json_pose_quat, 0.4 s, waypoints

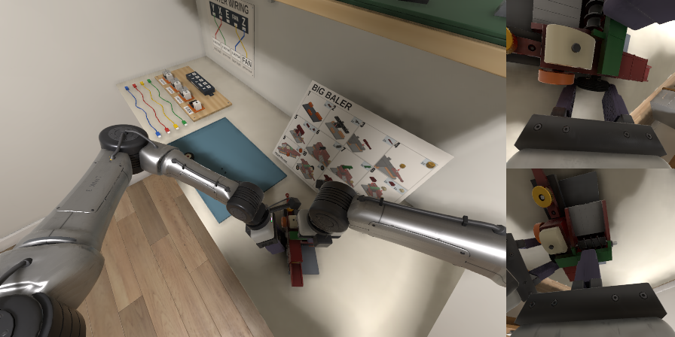R 435 -1 88, 0 0 -100, 55 -84 0, 0. L 384 71 37, 1 -57 -82, -79 -51 34, 44. Base. Head 34 54. Camera 221 41 597, 49 33 -81, 55 -83 0
{"right": {"position": [0.435, -0.001, 0.088], "rotation": [0.001, 0.958, 0.285, 0.001], "gripper": 0.000}, "left": {"position": [0.384, 0.071, 0.037], "rotation": [0.267, 0.857, -0.418, 0.138], "gripper": 0.044}, "base": [0.000, 0.000, 0.000], "head": [0.587, 0.941]}

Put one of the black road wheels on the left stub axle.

{"right": {"position": [0.435, -0.002, 0.072], "rotation": [-0.001, 0.959, 0.284, -0.002]}, "left": {"position": [0.381, 0.075, 0.037], "rotation": [0.269, 0.858, -0.415, 0.141], "gripper": 0.034}}
